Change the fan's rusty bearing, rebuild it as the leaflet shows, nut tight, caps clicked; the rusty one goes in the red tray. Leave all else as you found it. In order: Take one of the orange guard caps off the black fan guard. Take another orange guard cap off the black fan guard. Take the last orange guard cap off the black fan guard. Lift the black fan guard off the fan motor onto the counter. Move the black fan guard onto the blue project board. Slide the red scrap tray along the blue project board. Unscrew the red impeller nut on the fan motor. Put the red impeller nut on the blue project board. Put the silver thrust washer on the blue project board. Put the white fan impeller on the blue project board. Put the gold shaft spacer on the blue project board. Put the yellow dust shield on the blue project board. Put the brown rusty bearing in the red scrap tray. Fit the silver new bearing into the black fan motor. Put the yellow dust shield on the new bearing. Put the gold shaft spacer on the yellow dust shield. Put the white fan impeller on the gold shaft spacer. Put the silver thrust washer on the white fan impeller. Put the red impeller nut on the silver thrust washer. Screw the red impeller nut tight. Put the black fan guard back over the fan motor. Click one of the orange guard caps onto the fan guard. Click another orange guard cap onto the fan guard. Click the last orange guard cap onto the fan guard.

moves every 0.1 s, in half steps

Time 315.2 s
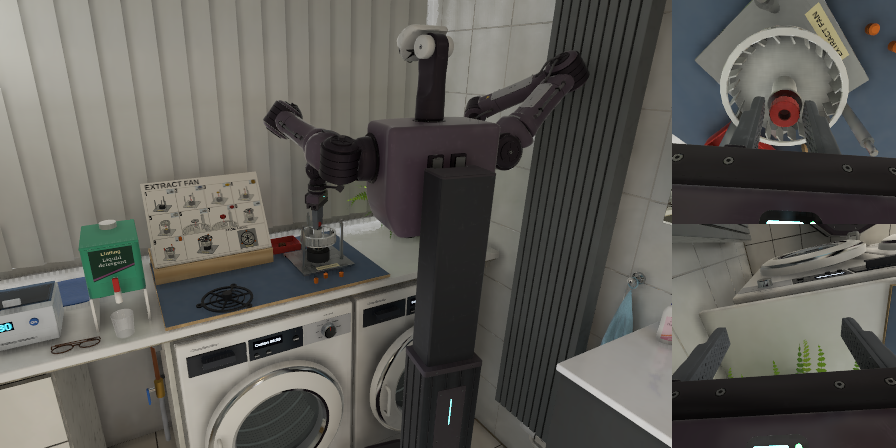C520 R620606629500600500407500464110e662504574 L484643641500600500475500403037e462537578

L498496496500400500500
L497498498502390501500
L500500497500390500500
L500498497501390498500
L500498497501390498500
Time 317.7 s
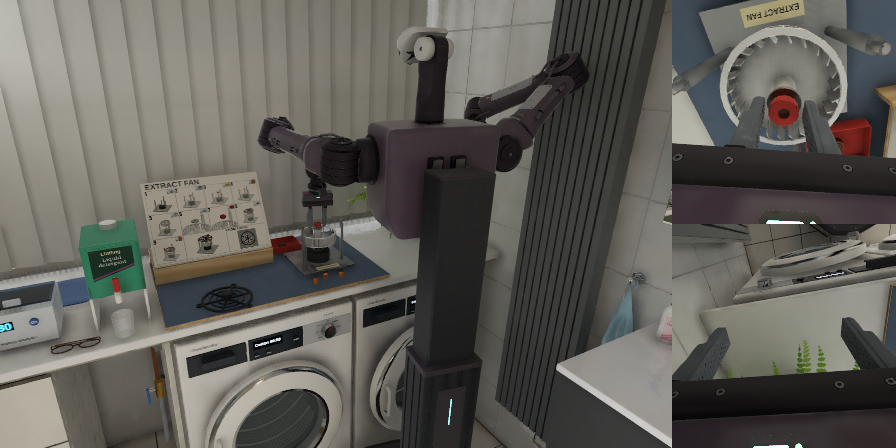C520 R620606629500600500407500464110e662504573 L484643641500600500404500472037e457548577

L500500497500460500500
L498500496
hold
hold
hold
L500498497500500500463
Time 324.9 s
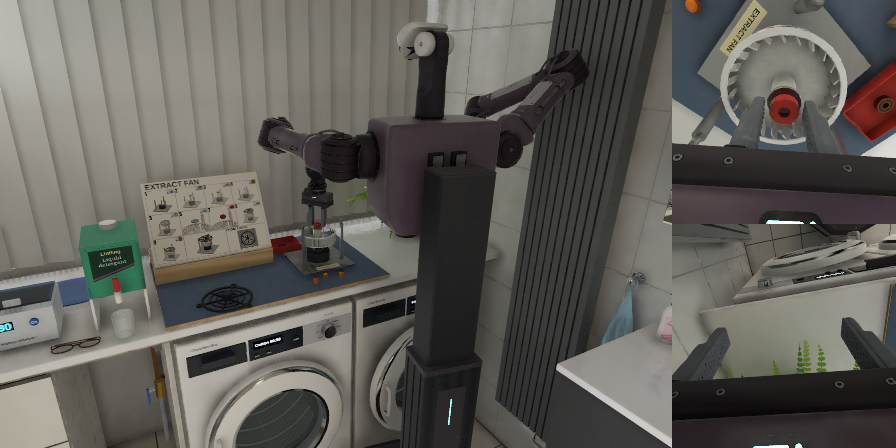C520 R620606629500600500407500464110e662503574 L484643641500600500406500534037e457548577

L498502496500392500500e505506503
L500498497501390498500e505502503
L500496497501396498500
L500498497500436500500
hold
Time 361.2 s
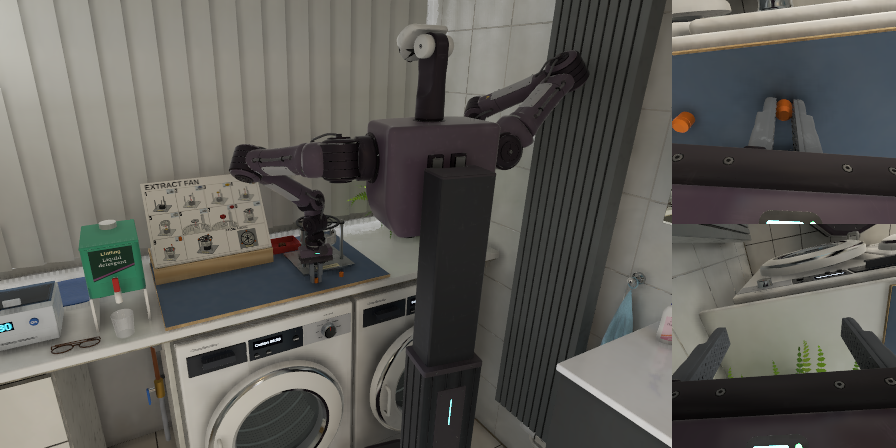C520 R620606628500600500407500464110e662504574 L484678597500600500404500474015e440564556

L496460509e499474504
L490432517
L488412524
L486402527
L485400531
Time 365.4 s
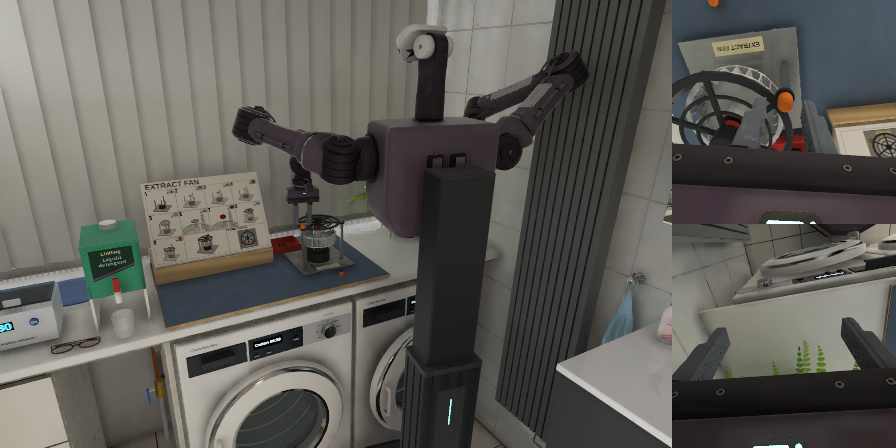C520 R619606629500600500407500464110e662504574 L472633623500600500403500475034e443538559

L557484475500498500500e507492507
L575512470e510504517
L581540469
L575560470
L569570473
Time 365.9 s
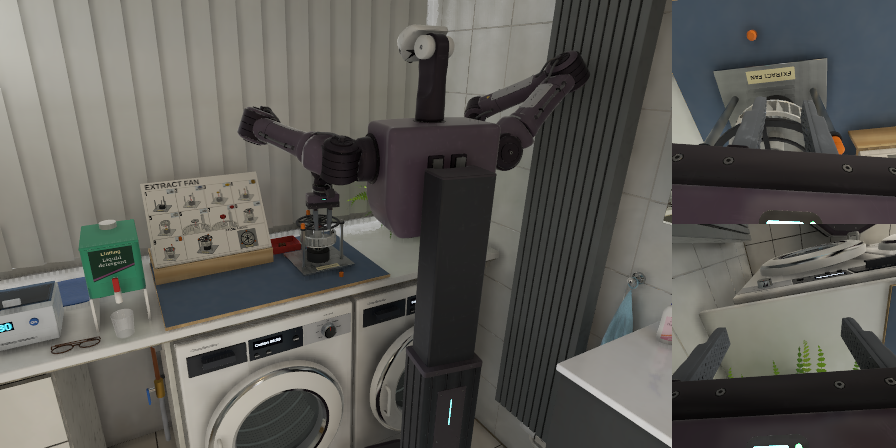C520 R620606628500600500407500464110e662504574 L491639615499600500403499474034e447540565

L560578474501498498500
L552582476
L542588479e522566531
L533586484e521568522
L520570490
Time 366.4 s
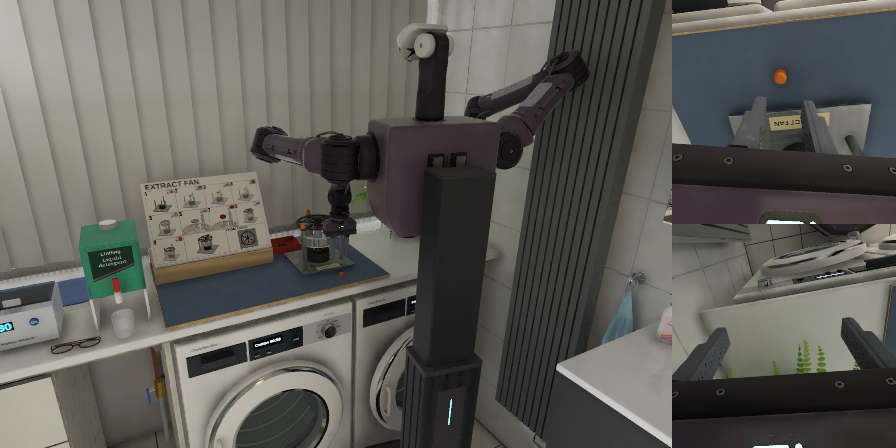C520 R620606628500600500407500464110e662504574 L505662610500600500404500473034e453556573

L507548493
L502524497e503526500
L500506497e500516497
Le502502501
hold
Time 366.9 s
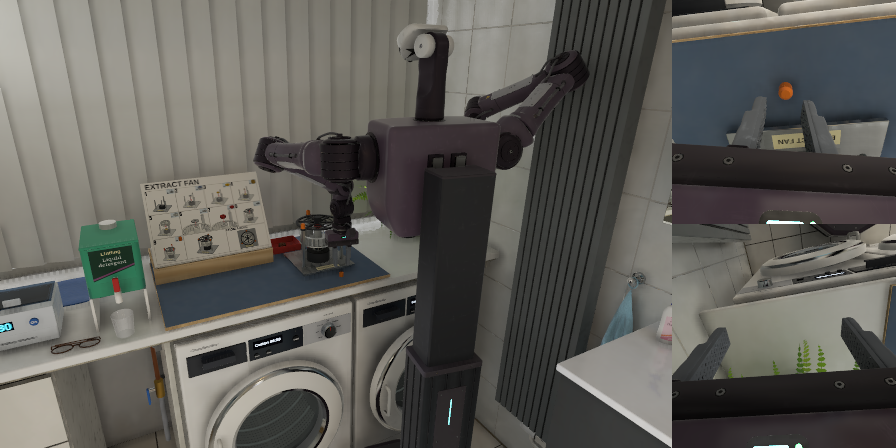C520 R620606629500600500407500464110e662504574 L506669610500600500404500473034e454561574

hold
L499508494
L499518492
L497524493
L498526496
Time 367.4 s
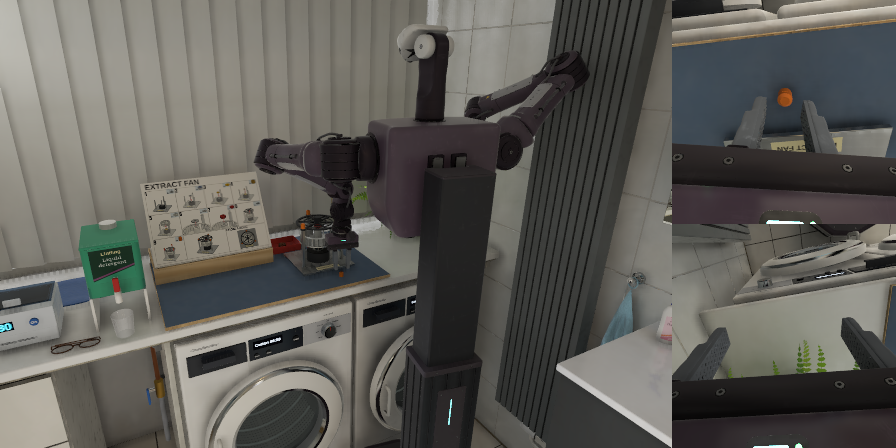C520 R620606629500600500407500464110e662504574 L506672609500600500404500473034e454563574

L500530497e506528499
L500530497e503536495
L498518496
hold
hold
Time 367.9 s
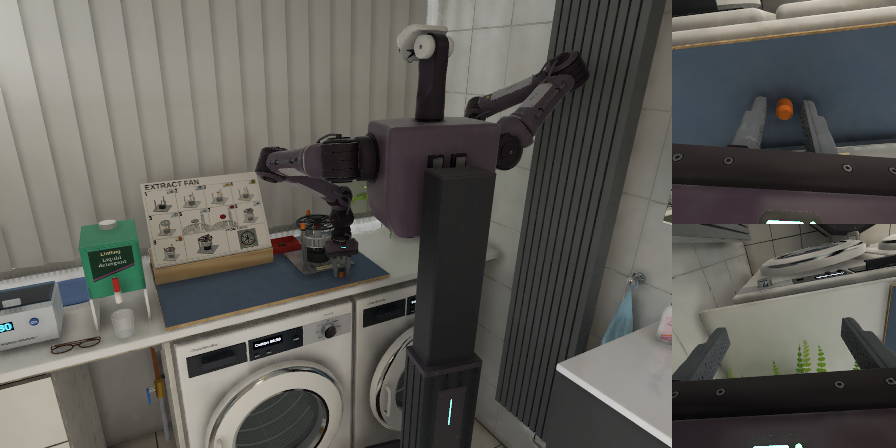C520 R620606629500600500407500464110e662504574 L506678609500600500404500473034e455569573

L500500497
L500500497500500500466
hold
L498498499
hold
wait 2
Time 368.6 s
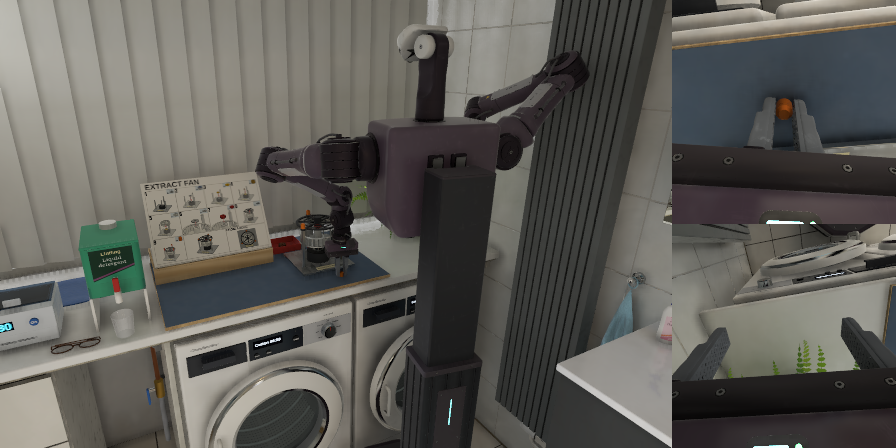C520 R620606629500600500407500464110e662504574 L506678609500600500404500473015e455569573

hold
hold
L500496497
L500476497
L500450500
L499426504
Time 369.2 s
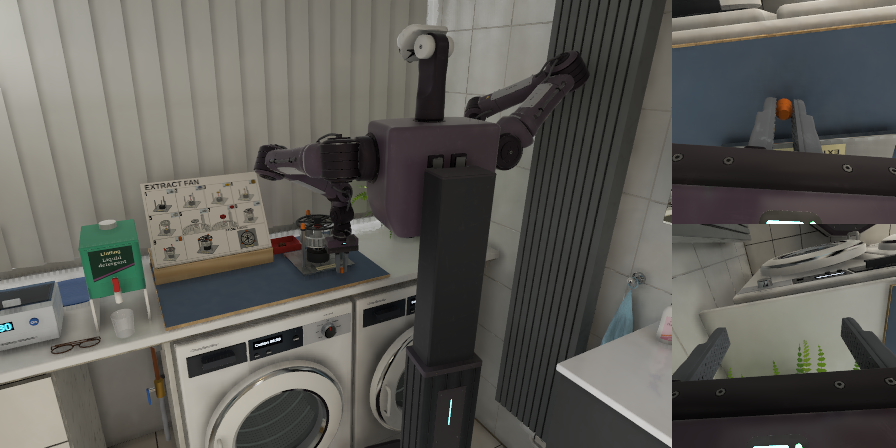C520 R620606629500600500407500464110e662504574 L506675609500600500404500474015e453566572

L497410510
L500404517e494450501
L501406523e503446510
L500412534e509450511
L501416543e518444516
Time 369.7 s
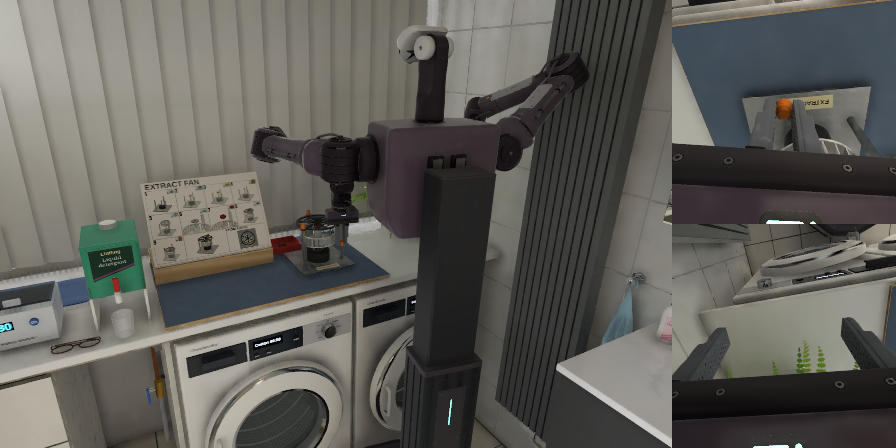C520 R620607628500600500407500464110e662504574 L506648615500600500404500473015e452553573

L501424557500502500500e533430523
L498436568e545436527
L500444576e548460529
L501452574e548478529
L501466557500502500500e541486525
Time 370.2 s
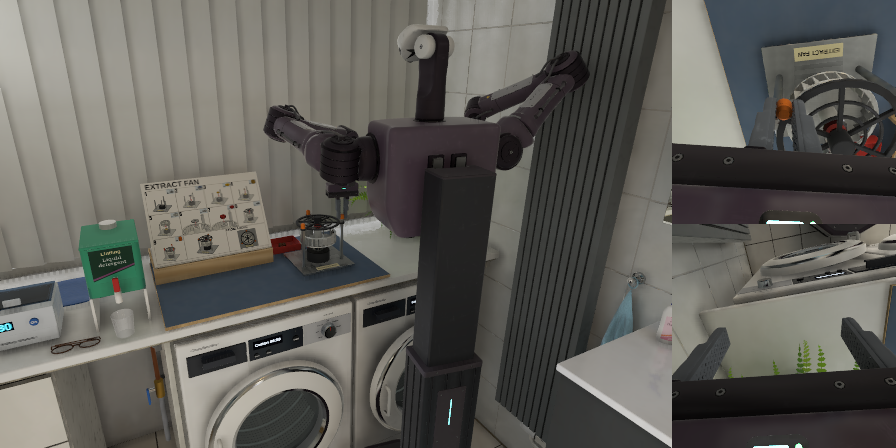C520 R620606629500600500407500464110e662504574 L507630635500600500403500474015e463539579

L499478536e533484516
L497486515e519488508
L497494500e508496503
hold
hold
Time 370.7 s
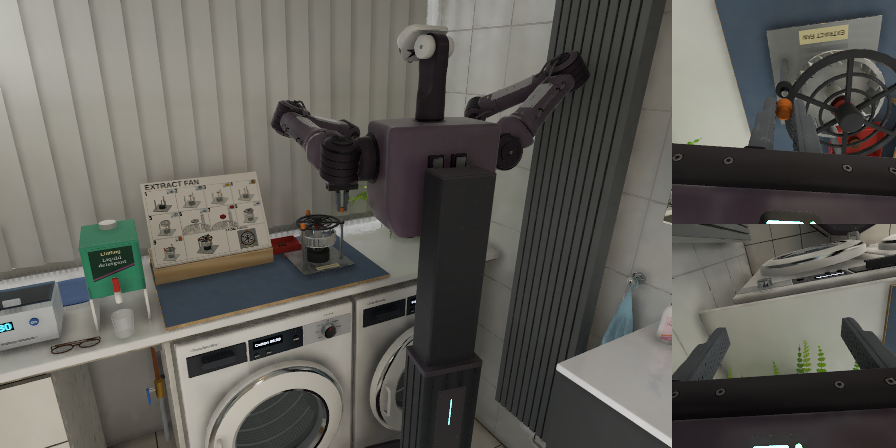C520 R620606628500600500407500464110e662504574 L507627640500600500403500475015e467536581

hold
hold
L498522499
L497542498
L497544498
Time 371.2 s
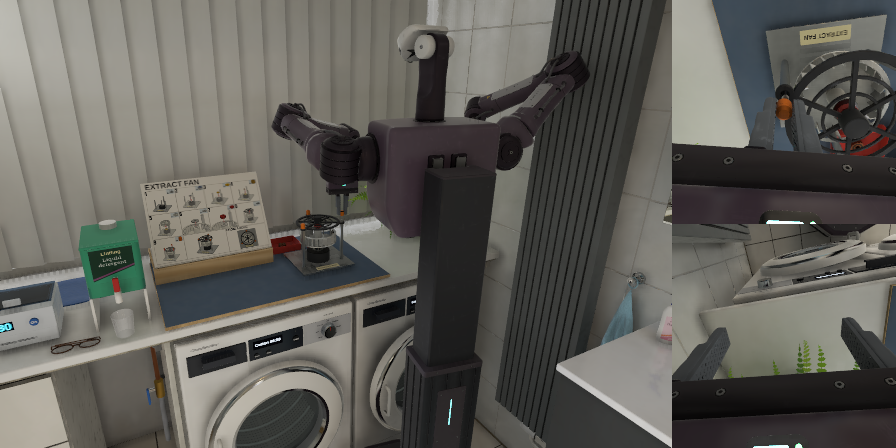C520 R620606629500600500407500464110e662504574 L507632640500600499403500475015e467539582

L497536498503500500500
L498528496
L498530496
L498522499
hold
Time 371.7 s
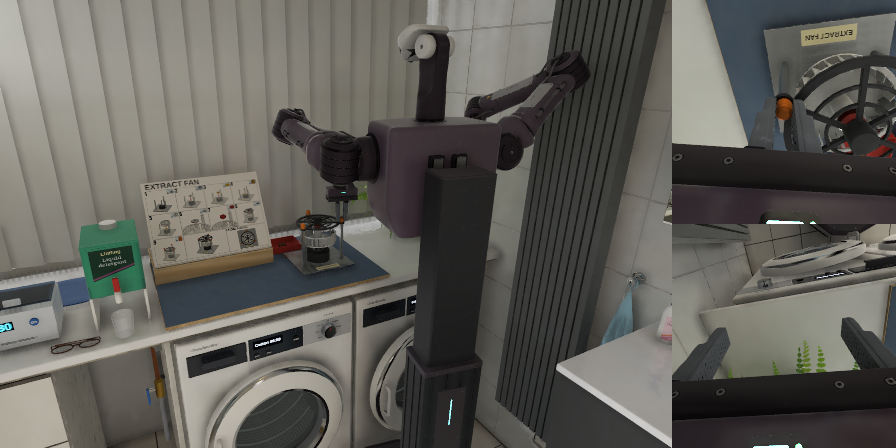C520 R620606628500600500407500464110e662504574 L507637640500600501403500475015e467542583

hold
hold
L500506497
L500496497
L500494497
L500494497500500500500
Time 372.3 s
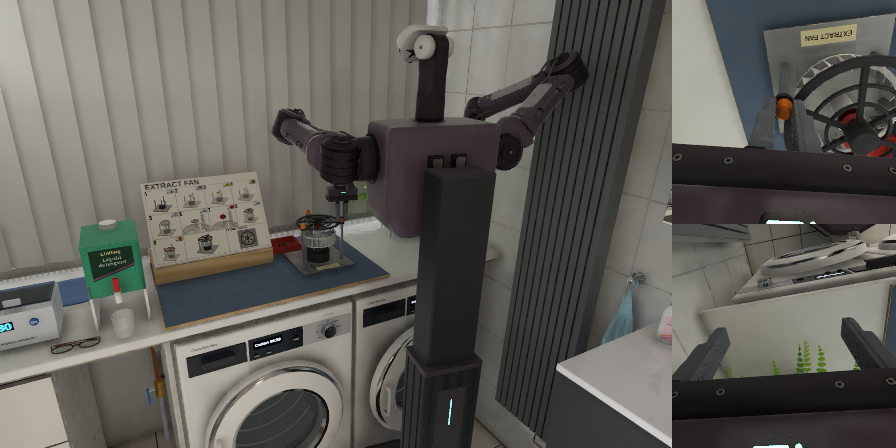C520 R620607629500600500407500464110e662504574 L507637640500600500403500475015e467542582

hold
hold
L500494497500500500525
hold
hold
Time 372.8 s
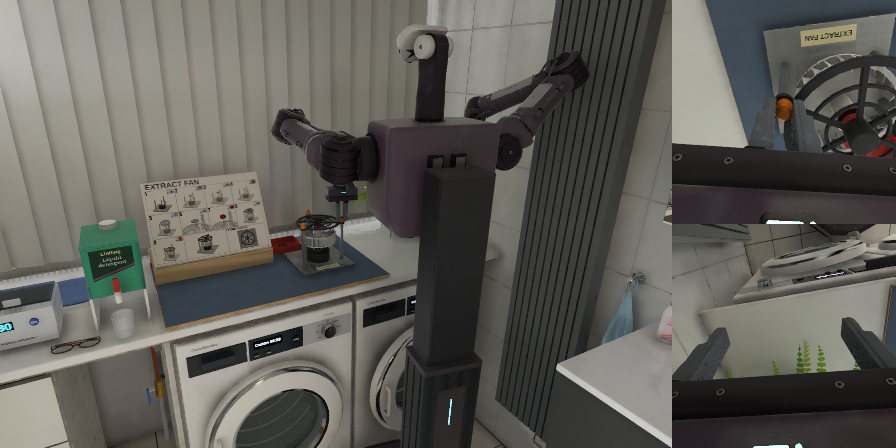C520 R620606629500600500407500464110e662504574 L507637640500600501403500475020e467542582

hold
hold
hold
hold
L497498498
L498490496
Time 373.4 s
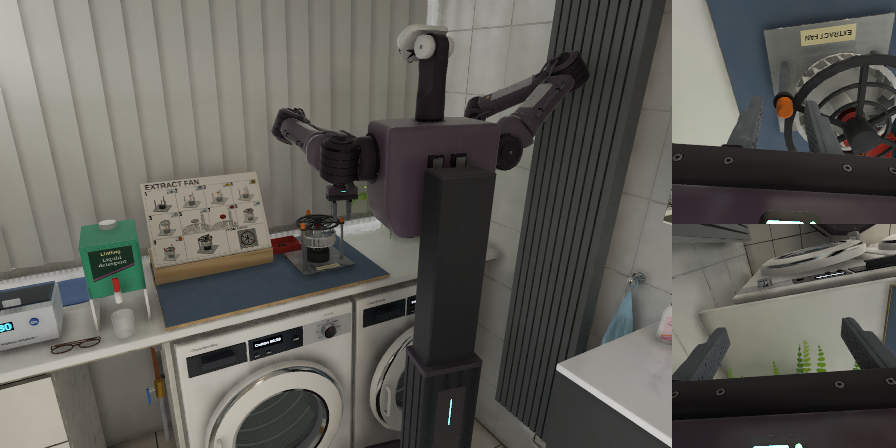C520 R620606629500600500407500464110e662504574 L507637640500600500403500475040e467542582

L498468486e497478493
L494450471
L485444442
L477446415e447460450
L474452403e447454440
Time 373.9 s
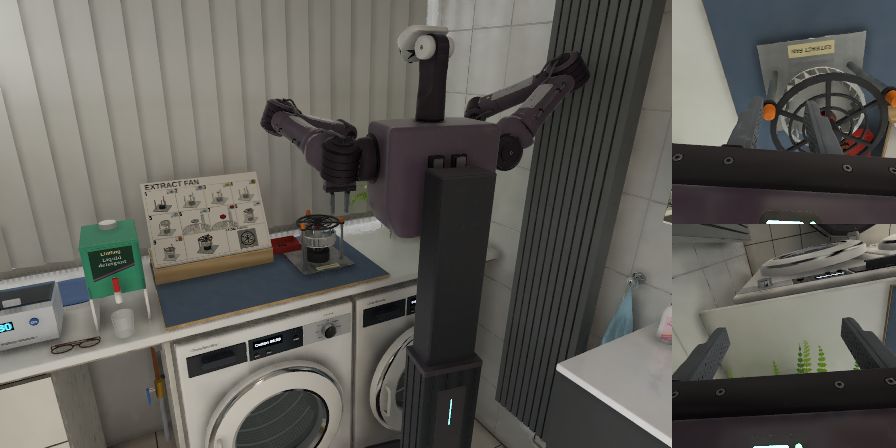C520 R620606629500600500407500464110e662504574 L504625629500600501403500475040e458533574

L474460398e448464436
L473466397e454464430
L475468404e459468429
L482474421
L488482445
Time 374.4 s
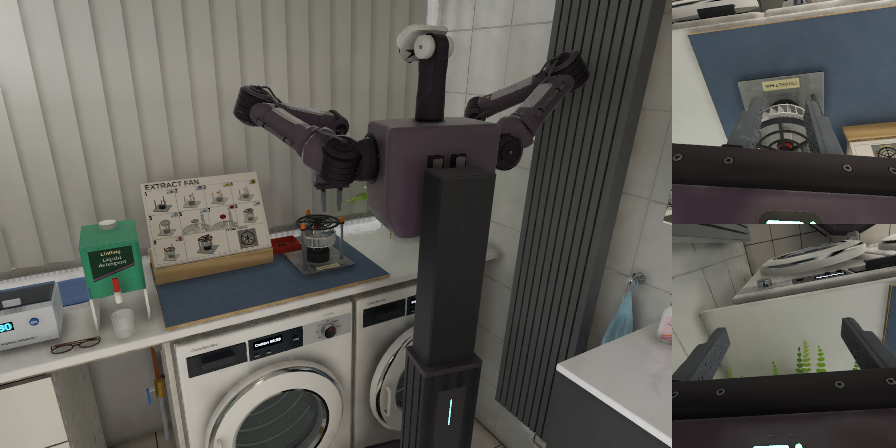C520 R620606628500600500407500464110e662504574 L497615604500600501403500475040e445525555

L493490473
hold
L500500497
hold
hold
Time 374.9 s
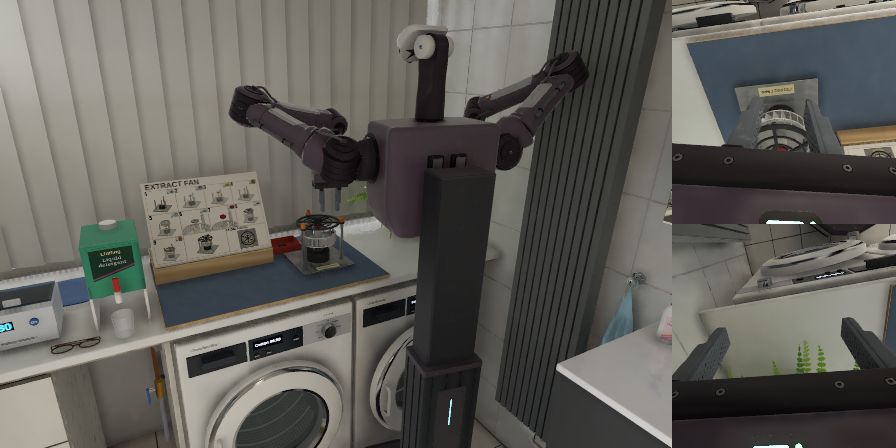C520 R620606629500600500407500464110e662504574 L496614600500600500403500475040e444525552

hold
hold
hold
hold
hold
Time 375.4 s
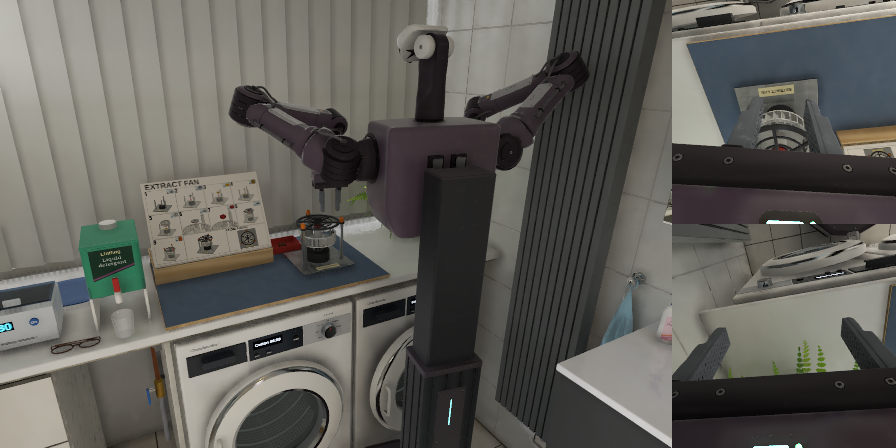C520 R620606629500600500407500464110e662504574 L496614600500600500403500475040e444525552

hold
hold
hold
hold
hold
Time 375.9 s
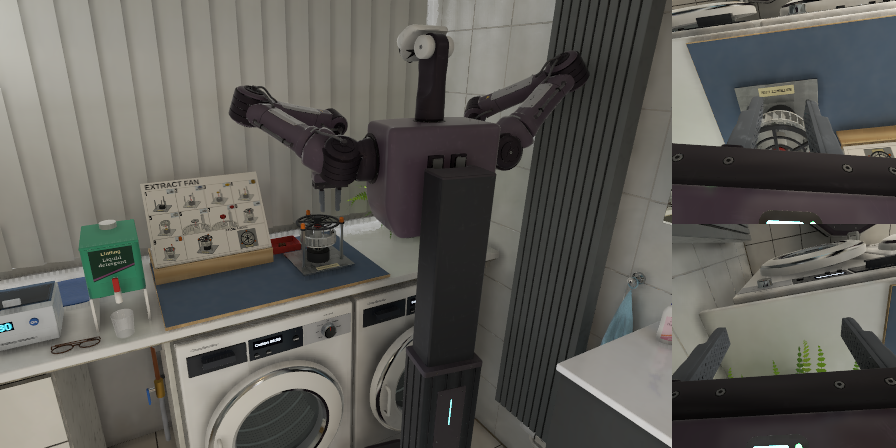C520 R620606628500600500407500464110e662504574 L496614600500600500403500475040e444525552

done
